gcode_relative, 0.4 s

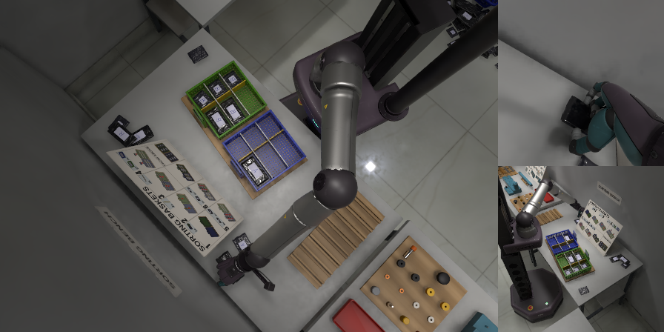R 602 395 761, -1 -1 -100, 99 17 -1, 32, tips 15 15 109, 16 78 109, 7 45 62, -10 43 56, -22 42 51. Base. Camera 473 262 1972, -7 -15 -99, -89 45 0

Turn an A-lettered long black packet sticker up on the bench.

G91 G1 X-0.7 Y0.1 Z14.1 A0.0 B0.0 C0.0 S15.3
